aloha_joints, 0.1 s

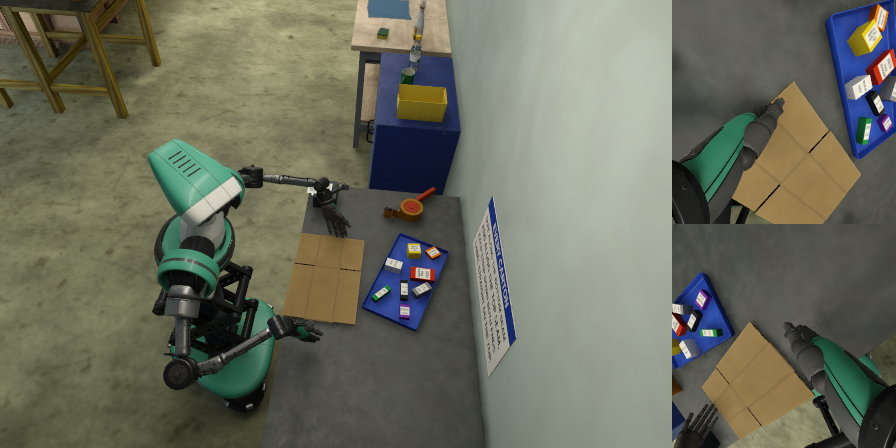R joints 9 62 -3 125 81 -70 116, 446 -184 930, 15 93 -35, 36 -38 -85, 30, tips 56 104 74, 27 143 97, 5 153 102, -17 145 98, -40 121 87. L joints 18 53 -7 104 79 -74 98, 510 251 882, 15 -92 -36, -37 -39 84, 28, tips 55 -104 74, 26 -141 100, 4 -153 103, -18 -145 98, -40 -121 88. Torso joints 233. Base. Camera 576 -1039 2457, -4 65 -76, 100 9 3
[0.317, 0.928, -0.124, 1.809, 1.387, -1.288, 1.710, 0.29, 0.055, -0.104, 0.074, 0.026, -0.141, 0.100, 0.004, -0.153, 0.103, -0.018, -0.145, 0.098, -0.040, -0.121, 0.088, 0.158, 1.081, -0.055, 2.187, 1.406, -1.215, 2.031, 0.31, 0.056, 0.104, 0.074, 0.027, 0.143, 0.097, 0.005, 0.153, 0.102, -0.017, 0.145, 0.098, -0.040, 0.121, 0.087, 0.233, 0.000, 0.000, 0.000]

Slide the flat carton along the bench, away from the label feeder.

[0.344, 0.884, -0.189, 1.875, 1.319, -1.275, 1.809, 0.29, 0.055, -0.104, 0.074, 0.026, -0.143, 0.097, 0.003, -0.152, 0.104, -0.018, -0.143, 0.099, -0.040, -0.123, 0.085, 0.158, 1.081, -0.054, 2.186, 1.407, -1.215, 2.030, 0.31, 0.056, 0.104, 0.075, 0.027, 0.143, 0.097, 0.005, 0.153, 0.102, -0.018, 0.144, 0.097, -0.040, 0.124, 0.084, 0.233, 0.000, 0.000, 0.000]
